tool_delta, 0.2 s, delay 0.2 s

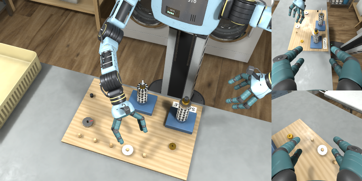R -13 987 516, 35 69 -64, -88 1 -47, 85, tips 19 -50 131, 19 51 131, -19 50 132, -19 -50 131. L 353 832 596, -63 75 18, 28 0 96, 71, tips 19 44 131, 19 -44 131, -19 -44 131, -19 44 131. Camera 1111, 0 81 59, 100 0 0

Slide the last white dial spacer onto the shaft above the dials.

R475526547485503512500t500500500i500500500m500500500r500500500 L500500500500500500501i500500499m500501501r500499501
